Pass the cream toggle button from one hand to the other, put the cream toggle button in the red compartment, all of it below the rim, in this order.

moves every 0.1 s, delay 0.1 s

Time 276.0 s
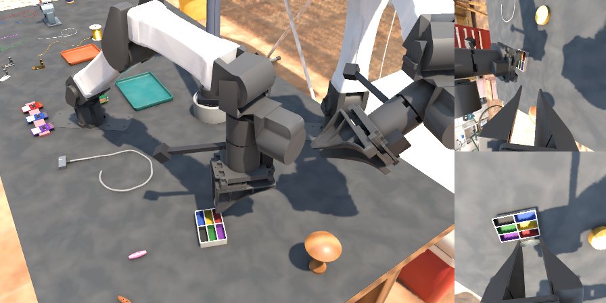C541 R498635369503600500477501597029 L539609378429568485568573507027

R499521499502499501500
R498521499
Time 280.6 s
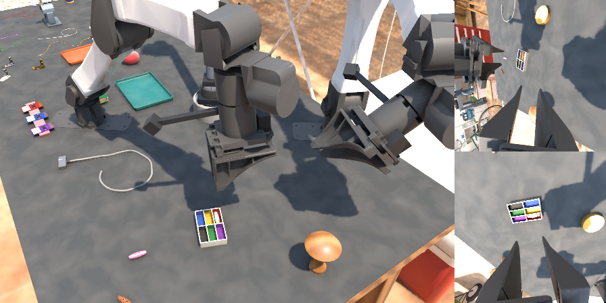C541 R499619368513599492477511597038 L539609378429568485568573507027

hold
hold
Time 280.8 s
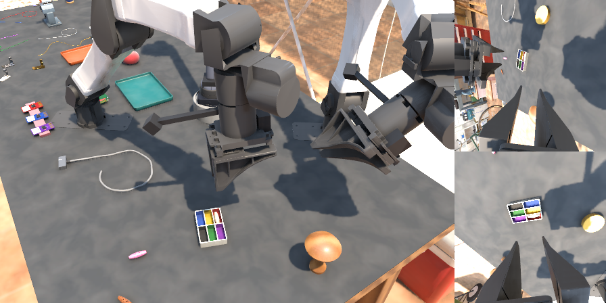C541 R499619368513599491478511597038 L539609378429568485568573507027

hold
hold
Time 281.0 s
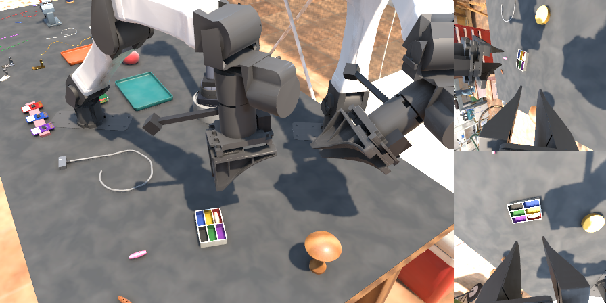C541 R499619368513599491478511597038 L539609378429568485568573507027

hold
hold
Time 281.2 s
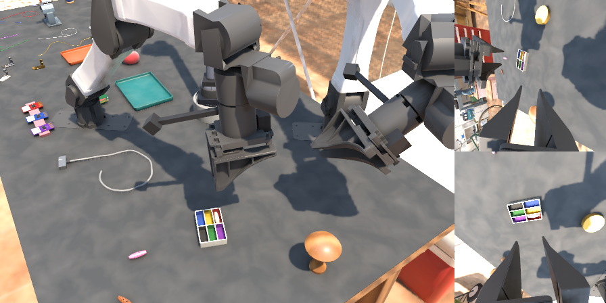C541 R499619368513599491478511597038 L539609378429568485568573507027

done
